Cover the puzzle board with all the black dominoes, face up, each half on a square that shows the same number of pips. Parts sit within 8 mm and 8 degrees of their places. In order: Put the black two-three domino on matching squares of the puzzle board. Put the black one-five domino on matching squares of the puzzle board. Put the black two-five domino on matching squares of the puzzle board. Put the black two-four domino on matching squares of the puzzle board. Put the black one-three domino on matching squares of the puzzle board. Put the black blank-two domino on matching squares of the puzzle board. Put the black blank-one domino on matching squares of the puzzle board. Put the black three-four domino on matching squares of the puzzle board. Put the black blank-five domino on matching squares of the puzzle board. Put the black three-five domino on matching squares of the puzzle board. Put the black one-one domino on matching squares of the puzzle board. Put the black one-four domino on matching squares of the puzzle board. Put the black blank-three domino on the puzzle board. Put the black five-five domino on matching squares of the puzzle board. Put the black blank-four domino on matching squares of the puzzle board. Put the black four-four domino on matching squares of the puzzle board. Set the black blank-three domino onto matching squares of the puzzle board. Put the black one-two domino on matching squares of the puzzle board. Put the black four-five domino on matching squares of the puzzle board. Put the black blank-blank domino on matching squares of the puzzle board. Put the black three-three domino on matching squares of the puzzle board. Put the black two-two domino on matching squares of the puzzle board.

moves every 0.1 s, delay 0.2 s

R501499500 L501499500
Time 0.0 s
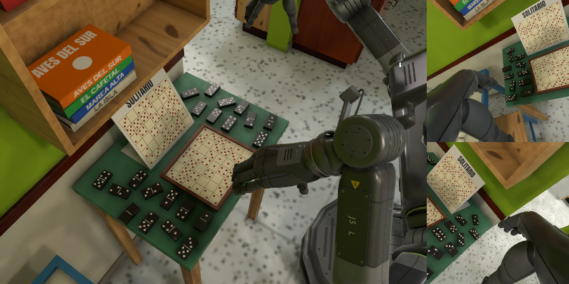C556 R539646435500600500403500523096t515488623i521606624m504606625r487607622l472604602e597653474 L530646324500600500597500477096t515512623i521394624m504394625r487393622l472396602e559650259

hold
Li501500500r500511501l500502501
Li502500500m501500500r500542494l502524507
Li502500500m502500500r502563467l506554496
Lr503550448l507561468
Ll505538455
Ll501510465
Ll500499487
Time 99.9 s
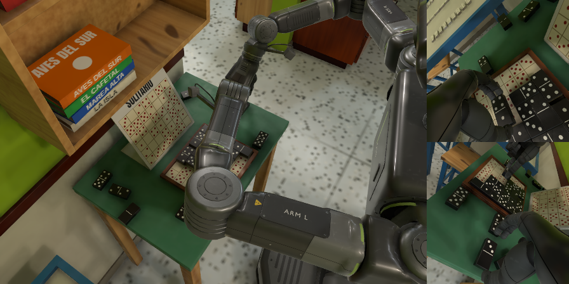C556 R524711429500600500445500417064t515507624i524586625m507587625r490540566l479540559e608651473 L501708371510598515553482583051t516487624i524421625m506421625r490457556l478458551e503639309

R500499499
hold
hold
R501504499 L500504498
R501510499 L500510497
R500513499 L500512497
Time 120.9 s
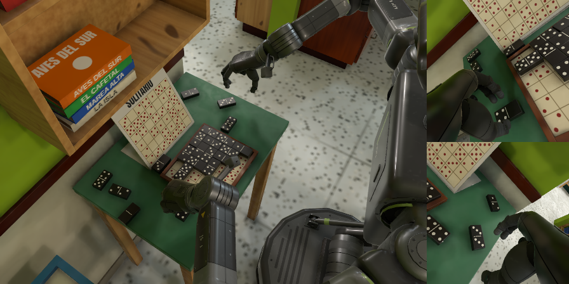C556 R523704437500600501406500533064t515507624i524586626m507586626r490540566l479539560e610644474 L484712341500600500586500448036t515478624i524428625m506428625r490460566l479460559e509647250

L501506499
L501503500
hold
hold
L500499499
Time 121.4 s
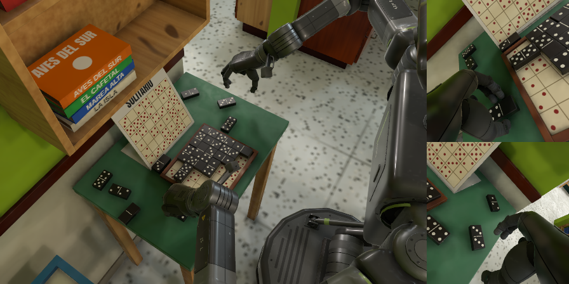C556 R523704437500600501406500533064t515507624i524586626m507586626r490540566l479539560e610644474 L484717341500600499586499448036t515478624i524428625m506428625r490460566l479461560e509649251

hold
R500499499t500503500i500498500m500497500 Lt500497500i500502500m500503500
R498501494500501500500t500509500i500493500m500491500 Lt500495500i500504500m500505500
R496502486500503500500t500512500i500489500m500488500 Lm500505500
R491505472500506500500t500511500i500489500m500493500 Lt500496500i500504500m500505500
R487506461500509500500t500503500i500495500m500494500 Lt500496500i500504500m500505500
R484507454500511500500t500502500i500497500e443507485 Lt500501500i500504500m499500500
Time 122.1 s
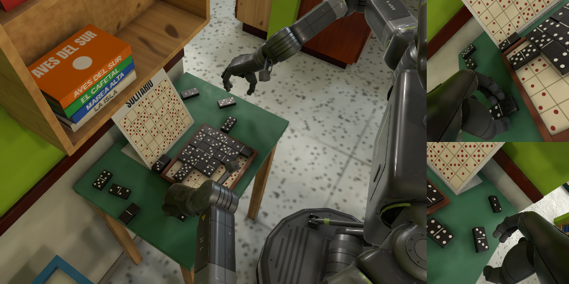C556 R521705434501600501407500536045t515517624i524577626m507576626r490540566l479539560e608644474 L484717341500600499586499448028t515474624i524432625m506432625r490460566l479461560e509649251

R485508455500511500500i500497499m500498499l500500499e443506481 Lt500498499i499500500m500501499
R489508466501508500500t501507499i500495499m500496499r500500499l500501498 Lt501491498i499501499m500504498r500500499l500499498
R493508478500505500500t500501500i500499500m500499500r500500501l500501500 L501498499t501485497i499503499m500506498r500500497l501500497
R498505490i500501500m500501500r500500501l500500501 L501490500t501485497i499506499m500507498l501500497
Rt500498500 L502482501500501500500r500500497l501499497
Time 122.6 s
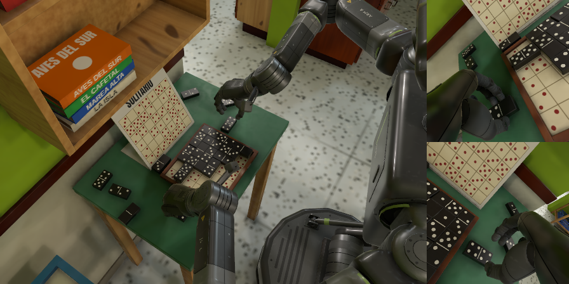C556 R514709414501600501414500550033t515523624i524570625m507571625r490540565l479539559e583648466 L484717341500600499586499448025t515473624i523433625m506434625r490460565l479461559e509650251

R501499500i500501500 L502478503501505501500i499507498m499509497r500500497l501500497e501487497
L503479505501510501500r500500497l500500498
L504484509502520502500r500500497l500500498
L506490513503529503500
L508495517505537503500t500486496m500507498r500499497l500499498
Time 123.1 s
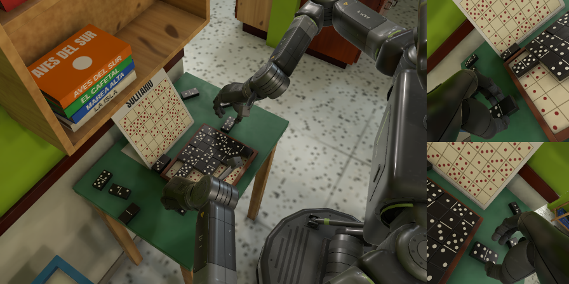C556 R514710413501600500414501551036t515521624i524572625m507573625r490540566l479539560e580649464 L485709342499600500580501440024t515472625i523434625m506434625r490460560l479461555e509645249

L509498518506540503500e500490500
L507498517506536503500e497484505
L505498515506531502500i500506499m500508497r499499499l500499499
L504499513505528501500
L504500513505529500500e496525508
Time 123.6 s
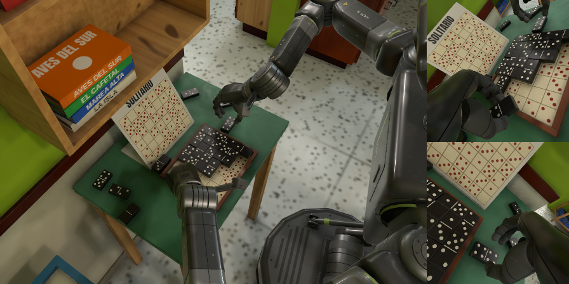C556 R514710413501600500414501551036t515521624i524572625m507573625r490540566l479539560e580649465 L488707351497599510530510405023t515472624i523434625m506434626r490459557l479460552e510641249

L506499515506531500500r500498499l500499499e497543510
L507500514506532499500e497546516
L506500515506533499500e494534526
L506501516506533498500e492525535
L505500513505527498500e493516532
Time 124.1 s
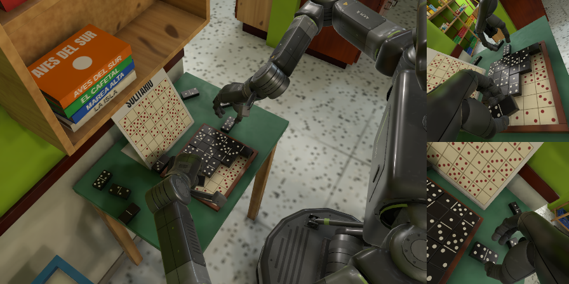C556 R514710413501600500414500551036t515521624i524572625m507573625r490540566l479539560e580649465 L490708358505598519479519404023t515472624i524434625m506434626r490457556l478458551e508652254

L503499509504518499500
L502500503501509500500
L501499501500503500500
hold
hold
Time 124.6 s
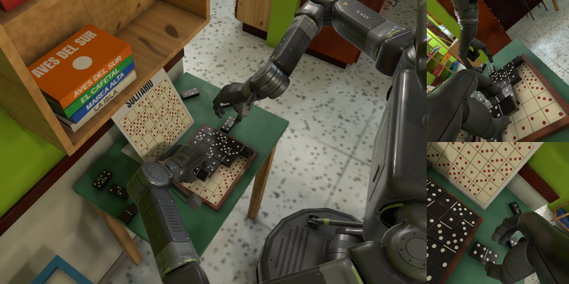C556 R514710413501600500414501551036t515521624i524572625m507573625r490540566l479539560e580649465 L492708363514597521448526418023t515472624i524434625m506434626r490457556l478458551e505660267

hold
hold
L501499499
R501499500
hold
R501499500
R501499500
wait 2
R500502498500500501500 L502504499501501500500
R500506496500499501500 L504509498
R500508496 L504512498
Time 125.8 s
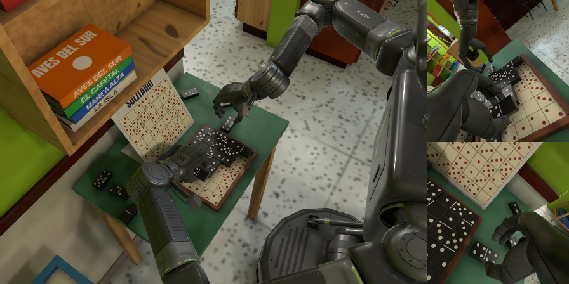C556 R514710413501600500414501551036t515521624i524572625m507573625r490540566l479539560e580649465 L492708363514597521448526418023t515472624i524434625m506434626r490457556l478458551e505660267

R501508498 L501509499500500501500
R501509500 L500506501
R501509500 L500504503
R500506500 L501502503
R501503499 L501501502
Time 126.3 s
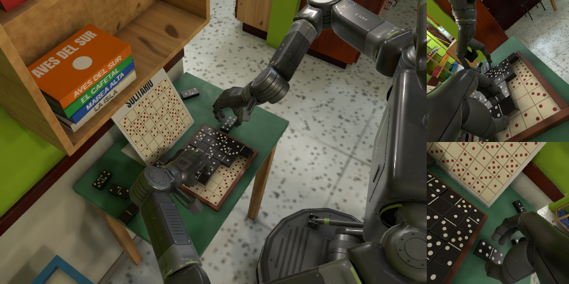C556 R514714412500600500414500550036t515521624i524572625m507573625r490540566l479539560e580652464 L493713363514597522447526419023t515472624i524434625m506434626r490457556l478458551e505663267

R501502499
hold
R500499500
hold
hold
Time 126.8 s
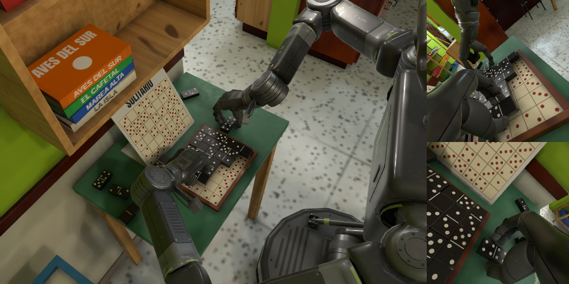C556 R514717412500600500414500550036t515521624i524572625m507573625r490540566l479539560e579653464 L493714364514597522447526419023t515473624i524434625m506435625r490457556l478458551e505663268

Rt500504500i500495500m500496500
hold
Rt500504500i500495500m500496500
Rt500503500i500495500m500496500
Rt500503500i500495500m500496500
R501499500t500498500i499500500m500496500
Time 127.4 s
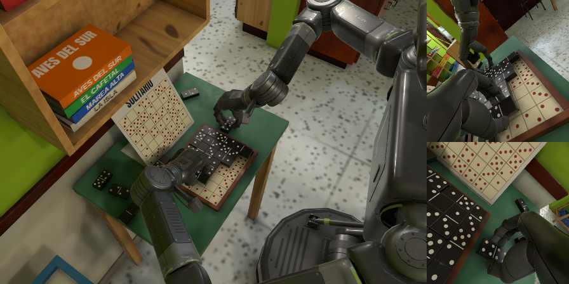C556 R514717412500600500414500550028t515525624i524567625m507568625r490540566l479539560e579653464 L493714364514597522447526419023t515473624i524434625m506435625r490457556l478458551e505663268

Ri500501500m500495500
Rt500505499i500497499m500499499r500500499l500500499
Rt501513498i500493499m499498499r500500497l500500497
Rt501517496i499491498m499497498l501500497
Rm499495498r500500497
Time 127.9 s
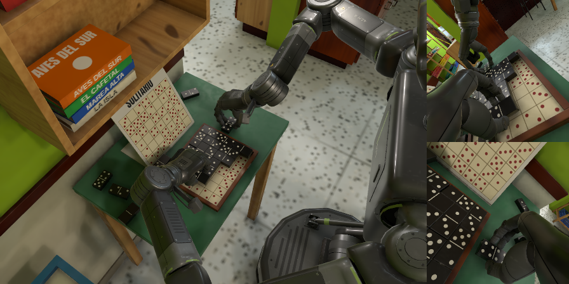C556 R514717412500600500414500550026t515524624i524565625m507565625r490540566l478539559e579653464 L493714364514597522447526419023t515473624i524434625m506435625r490457556l478458551e505663268

Rm500494498r500500497l501501497
R501494500r500500497
R501486500i499491498r500500497l500500498
R501480496r500500497l500500498
R502479491501500501500 Lt502486496m499506498
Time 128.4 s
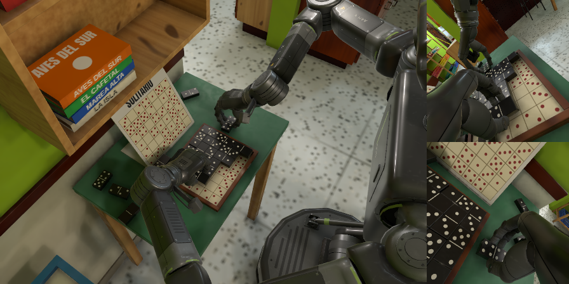C556 R514715412500600500414500550023t515527624i524564626m506565625r490540561l479540555e580653464 L493714364514597522447526419023t515473624i524434625m506435625r490457556l478458551e505664268

R504482479502501502500i498491497r500501497l500501498e483493492
R507486466502501504500e472497483
R510492454503501505500e462504474
R511497447504502506500t502514497r499501499l500501499e455510464
R512499445504502506500e453513455
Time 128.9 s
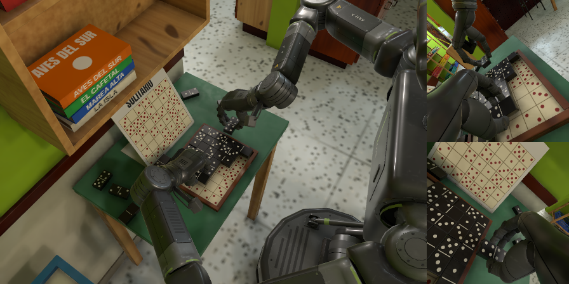C556 R516707402496600502414495551023t515526624i524564626m506565625r491541557l479541552e574649461 L493714364514597522447526419024t515473624i524434625m506435625r490457556l478458551e505664268

R511499447503502505500e455506452
R509500459503501504500r500502499e463493457
R506500472502501503500e473485467
R504500485e485487480
R502499494500500500500
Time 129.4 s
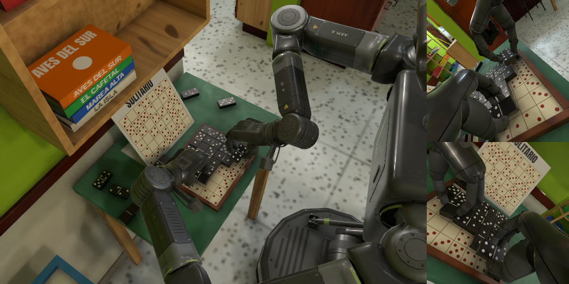C556 R520707378487599509417484553023t515526624i524564626m506565625r490543556l478542551e552652440 L493714364514596522447526419024t515473624i524434625m506434625r490457556l478458551e505664268

hold
R501499501
hold
hold
hold
R501505501500502500500e499500498 L501500500t500493498i500503499m500503499
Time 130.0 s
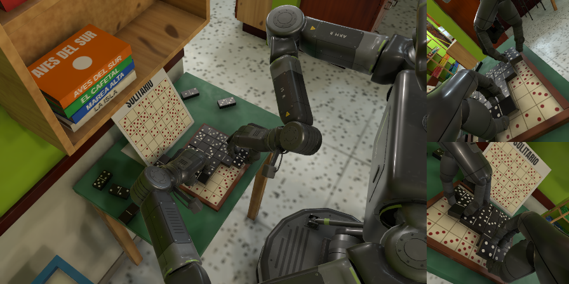C556 R521707375486599509417484553023t515526624i524564626m506565625r490543556l478542551e548649435 L493714364514597522447526419024t515473624i524434625m505434625r490457556l478458551e505664268

R502510502500503501500e498500496 Lt500501500i500501500m500501500
R502511501e497498496 L501499501i500499500m500499500
R501509501e498496497 L502498501t500501500i500498500m500498500
R501506501e498494497 L502493501t500501500i500497500m500497500
R501503501e498492498 L501488501t500502500i500497500m500497500
R501502501e498492498 L499485501500495500500t500508500i500492500m500492500r500501504l500502503
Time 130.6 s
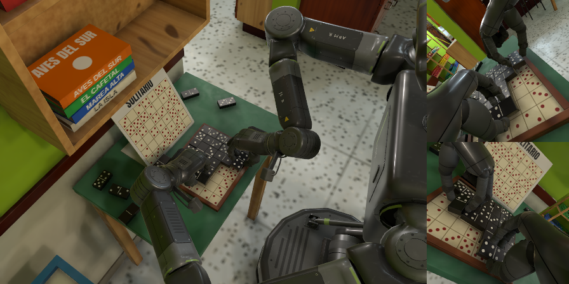C556 R521712376486599509418483555023t515526624i524564626m506565625r490543556l478542551e547648433 L493714364514597522447526419027t515475624i524433625m506433625r490457556l478458551e505663268

R501501501e499492498 L498486501499489499500t500513500i500487500m500487500l500501503
R501500501e499494499 L495489502497478500500t500515500i500485500m500485500r500502507l501502505
L492493504496469500500e501480482
L492496505497467500500m501495500r500499503l500500503e500475484
L493497505498470500500r500500502l500500502e498465492
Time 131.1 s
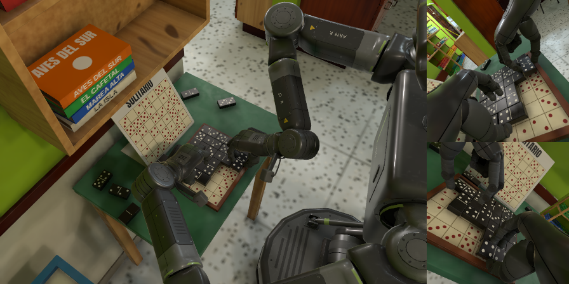C556 R521713376486599509418483555023t515526624i524564626m506565625r490543556l478542551e546644432 L491708365511597522461524411053t515487624i524419625m506419625r490459561l478460554e505659264

L494499505498472500500r500500502e496453502
L494498504498474500500m500499500r500501502l500500502e496447511
L496498503499478499500e497456515
L497499502499482498500l501500501e499471511
L497500502499483498500
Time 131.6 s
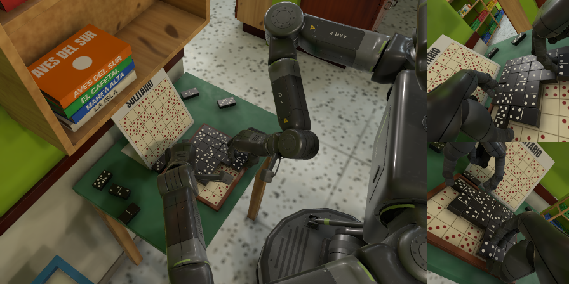C556 R521713376486599509418483555023t515526624i524564625m506565625r490543556l478542551e546644432 L487707367500598520511520403064t515493624i524414625m507414625r490459565l478460558e504640262

L496498503499483499500
L495499503498481499500l500501501
L492499505498471499500e497523507
L489499507498460498500e495522518
L487498508498453497500e493519531
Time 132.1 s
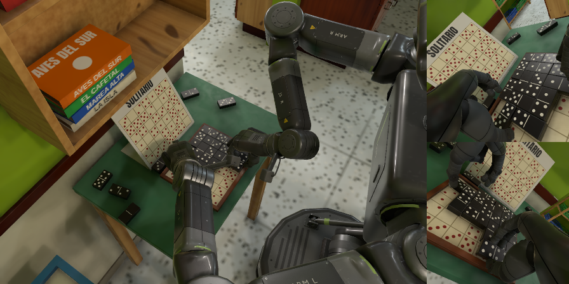C556 R521713376486599509418483555023t515526624i524564625m506565625r490543556l478542551e546644432 L484707368497598517541517411064t515493624i524414625m506414625r490459566l479460559e504637264

L486498508498451497500e493513541
L486499508499451496500e494510548
L486499508500451496500e497508552
L487501507500451496500e500509554
L487501507500451496500e504510554
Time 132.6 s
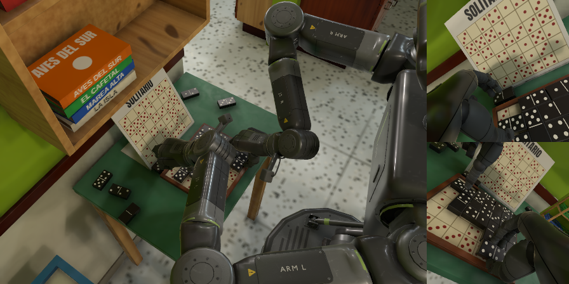C556 R521713376486599509418483555023t515526624i524564625m506565625r490543556l478542551e546644432 L477707371492599510593511465064t515493624i524414625m506414625r490459566l479461560e500645280

L487503506501451496500e508511553
L487504506502451496500e511512552
L488505506502455497500e514512548
L490506505502461498500e515512543
L493504503502471500500e513508532
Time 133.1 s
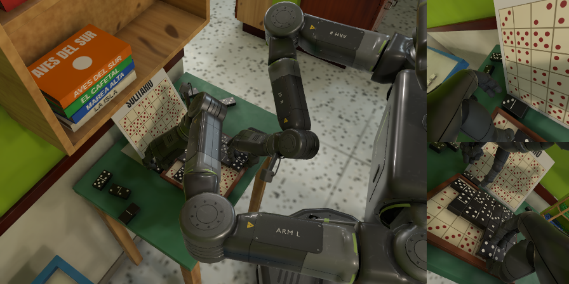C556 R521713376486599509418483555023t515526624i524564625m506565625r490543556l478542551e546644432 L469708374493600506587503549064t515493624i524414625m506414625r490459566l479461560e503650305

L496503501502481500500
L498501500501491501500
L500500500
L501499500500500500500
hold
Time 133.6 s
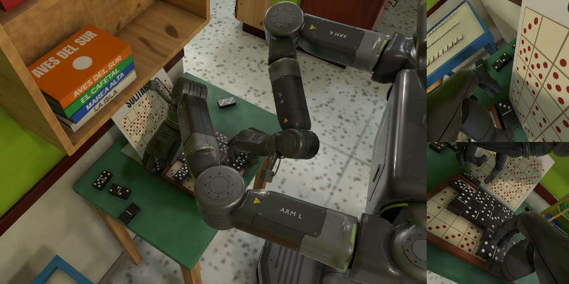C556 R521713376486599509418483555023t515526624i524564625m506565625r490543556l478542551e546644432 L466711376492599506556500583064t515493624i524414625m506414625r490459566l479461560e508654319

hold
Rt501508498i499495499m500497499 L501504500
R501499501t500501500i500499500m500499500 L501509500
R501498501t500499500i500501500m500501500 L501512500
R501497500t500499500i500502500m500502500 L501510500
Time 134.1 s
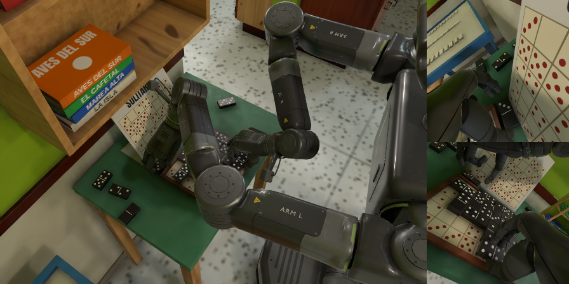C556 R521713376486599509418483555024t515526624i524564626m506565625r490543556l478542551e546644432 L466712376492599506556500583064t515493624i524414625m506414625r490459566l479461560e508654320

R501493500t500499500i500502500m500503500 L501507500
R501489500t500498500i500503500m500503500 L501504500
R500487506500499500500t500496500i500506500m500505500r500499502l500499501 L501502499
R500488514499498499500t500498500r500498506l500499503 L501500499
R501490530498496498500r500499504l500499503
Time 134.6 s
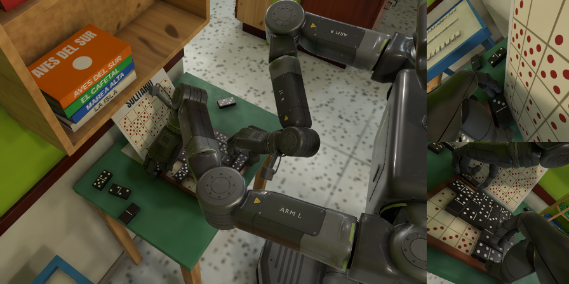C556 R521711377486599509418483555029t516523624i524567626m507568625r490543556l478542551e547643432 L466717376492599506556500583064t515493624i524414625m506414625r490459566l479461560e509657320

R502493544498494496500r500497504l501499506e539483549
R501496555498493496500r500498504e553483556
R501498560497492495500l501499504e565486556
R502498564497491495500e575490552
R502497563498491495500r500500502e574492541
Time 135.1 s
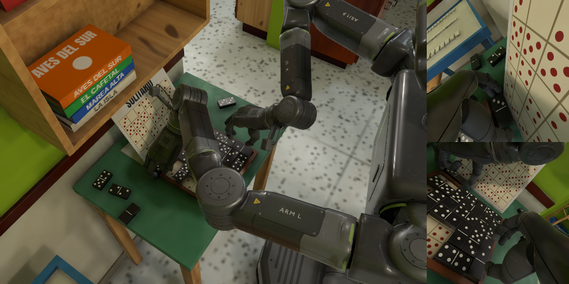C556 R521707393490599506414489549036t515521624i524572626m507572625r490540562l479540557e561636451 L466717376492599506556500583064t515493624i524414625m506414625r490459566l479461560e509658320

R501494558498492496500l500500501e567494529
R501492550498493496500r500501501e556496519
R501493536499495497500r500501501
R500495522500497499500
R500497509500498499500
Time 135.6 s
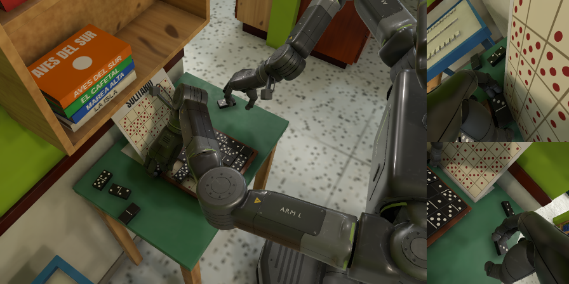C556 R522706424498600500407498536036t515521624i524572626m507572625r490540565l479539560e596632471 L466717376492599506556500583064t515493624i524414625m506414625r490459566l479461560e509657320

hold
hold
R501499499
hold
hold
hold
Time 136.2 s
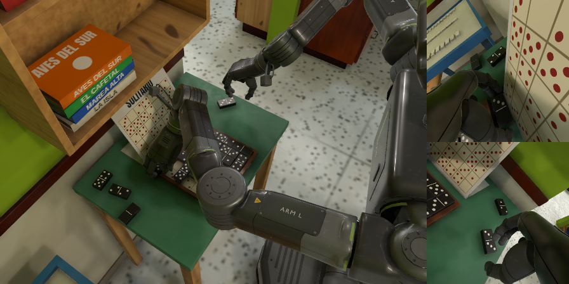C556 R522704430500600500406500533036t515521624i524572626m507572625r490540566l479539560e602632472 L466717376492599506556500583064t515493624i524414625m506414625r490459566l479461560e509657320

R500499498
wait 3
Lt500495500i500505500m500505500
hold
Lt500495500i500505500m500505500
Lt500496500i500505500m500505500
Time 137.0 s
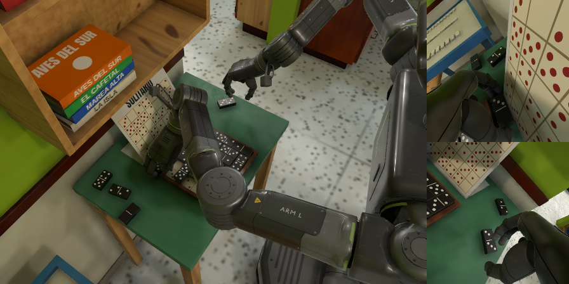C556 R522705430500600500406500533036t515521624i524572626m507572625r490540566l479539560e602632472 L466717376492599506556500583059t515490624i524417625m506416625r490459566l479461560e509657320

Lt500501500i500505500m500505500
Lt500498500i500501500m500501500
Lt501491500i499502500m500501500r500500499l500500498
Lt501484498i499504499m500503499r500500497l501500497
L501494498t501484498i499506499m500505499
